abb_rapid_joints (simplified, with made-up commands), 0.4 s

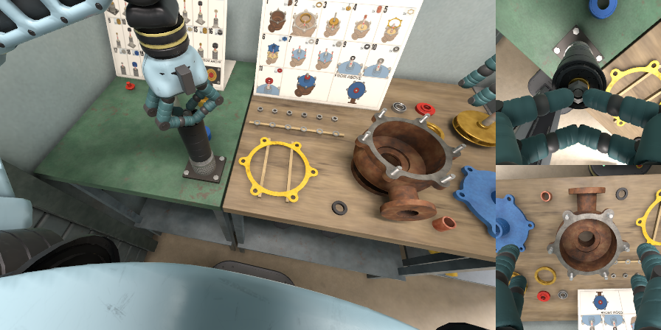R joints 136 61 -101 99 -62 115 132, 402 -299 1120, 0 0 -100, 0 100 0, 112, tips 19 -66 131, 19 66 131, -19 66 131, -19 -66 131. L joints 108 54 -81 123 113 -104 -150, 359 172 1016, 0 0 -100, 74 -67 0, 6, tips 19 11 110, 19 -12 110, -19 -5 107, -19 5 107. Torso joints 603. Base. Camera 120 14 1288, 52 11 -85, 21 -98 0
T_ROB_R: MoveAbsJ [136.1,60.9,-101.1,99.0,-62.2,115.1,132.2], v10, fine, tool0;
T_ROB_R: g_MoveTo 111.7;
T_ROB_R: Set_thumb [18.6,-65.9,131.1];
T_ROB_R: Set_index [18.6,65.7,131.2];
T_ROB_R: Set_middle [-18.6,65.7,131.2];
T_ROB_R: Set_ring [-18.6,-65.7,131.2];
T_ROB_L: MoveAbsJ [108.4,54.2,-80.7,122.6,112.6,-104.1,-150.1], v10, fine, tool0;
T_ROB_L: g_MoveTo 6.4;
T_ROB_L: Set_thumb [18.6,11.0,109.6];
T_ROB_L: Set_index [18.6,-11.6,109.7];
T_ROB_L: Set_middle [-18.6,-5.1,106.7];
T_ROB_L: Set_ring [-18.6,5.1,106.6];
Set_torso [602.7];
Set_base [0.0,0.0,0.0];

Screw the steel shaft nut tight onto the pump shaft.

T_ROB_R: MoveAbsJ [136.1,60.9,-101.1,99.0,-62.3,115.1,132.1], v10, fine, tool0;
T_ROB_L: MoveAbsJ [106.7,54.7,-78.9,123.3,112.1,-104.9,-162.2], v20, fine, tool0;
T_ROB_L: g_MoveTo 0.0;
T_ROB_L: Set_thumb [18.5,-0.8,100.5];
T_ROB_L: Set_index [18.6,4.5,96.6];
T_ROB_L: Set_middle [-18.6,5.6,97.4];
T_ROB_L: Set_ring [-18.6,-5.6,97.3];
